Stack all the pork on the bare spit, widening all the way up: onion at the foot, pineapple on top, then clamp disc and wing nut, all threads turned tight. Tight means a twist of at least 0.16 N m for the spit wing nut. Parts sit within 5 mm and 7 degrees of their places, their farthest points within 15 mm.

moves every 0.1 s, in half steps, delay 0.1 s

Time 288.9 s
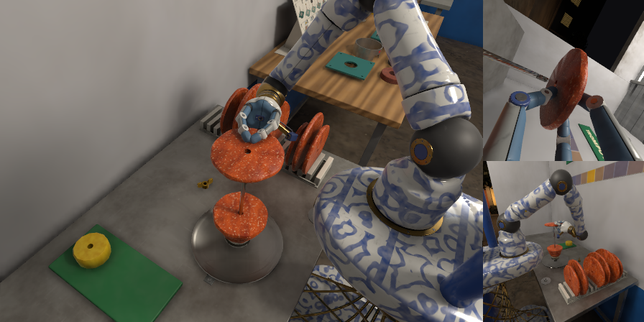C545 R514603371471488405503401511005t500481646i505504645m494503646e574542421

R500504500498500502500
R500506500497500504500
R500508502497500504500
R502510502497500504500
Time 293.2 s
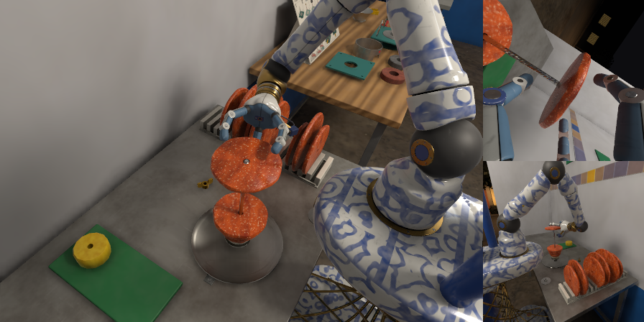C545 R514610371472521406496402480105t500439647i552530647m448530647e574531412

R502500502513500496500
R500500500515500497500
R500500502515500495500
R500498500518500493500
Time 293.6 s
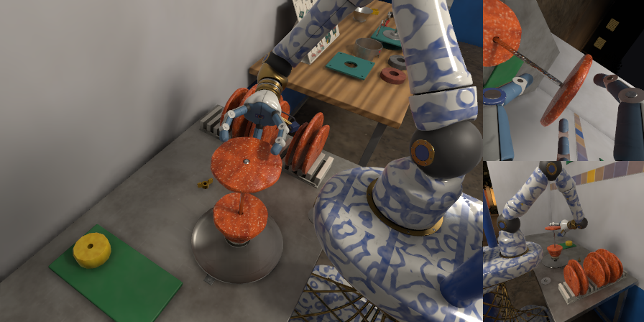C545 R514610371473531409493405470105t500439647i552530647m448530647e575527409

R500500500520500494500
R500500500522500494500
R500500502522500494500
R500498500522500494500
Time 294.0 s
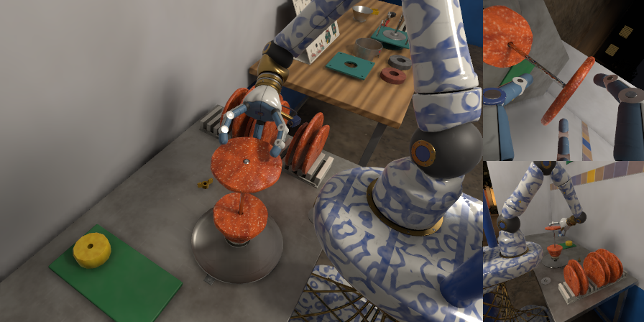C545 R514611372474545414489410457105t500439647i552530647m448530647e576521402

R500498500522500492500
R500498500524500492500
R500498498524500492500
R500498498524502492500
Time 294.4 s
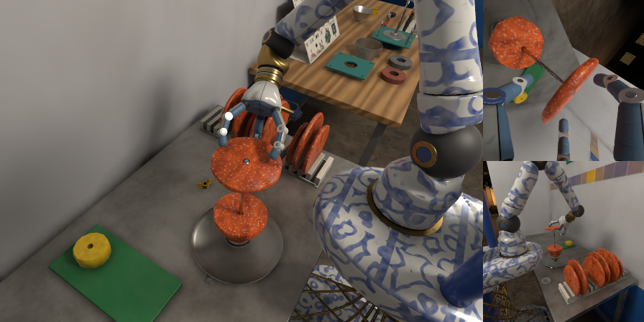C545 R514611372477559423484419443105t500439647i552530647m448530647e577516394

R500496498524502492500
R500496498524500492500
R498496498524500492500
R498496498524500494500
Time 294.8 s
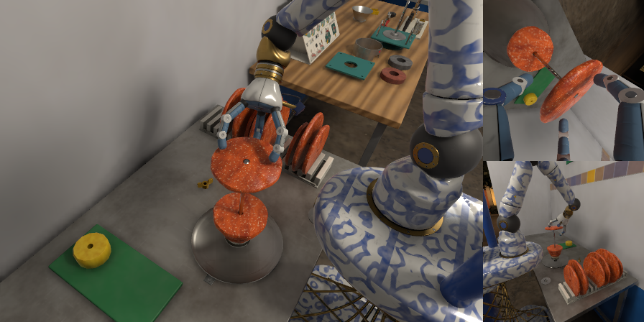C545 R514611372480573434480431430105t500439647i552530647m448530647e578511385

R499494496524500494500
R499496496524500492500
R499496496522500492500
R499496496520500494500
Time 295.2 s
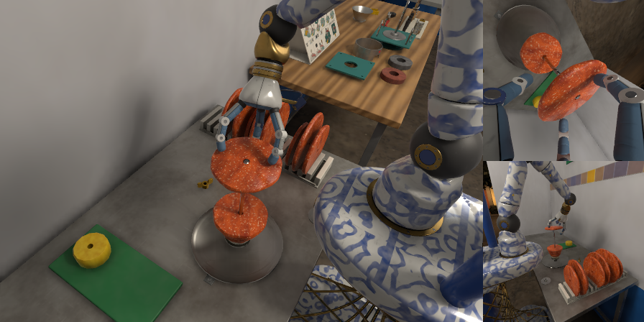C545 R514610372484584448476445420105t500439647i552530647m448530647e580507376

R499494496520500494500
R500494492520500494500
R498494491517500495500
R497494493515500497500
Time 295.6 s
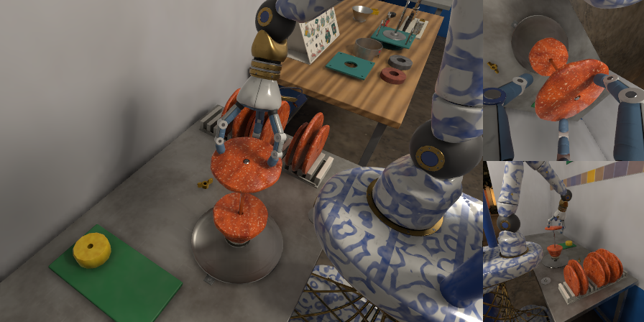C545 R514609371488591460474458413105t500439647i552530647m448530647e582506370

R497496495513500496500
R499496496513500496500
R499500496
R500506498
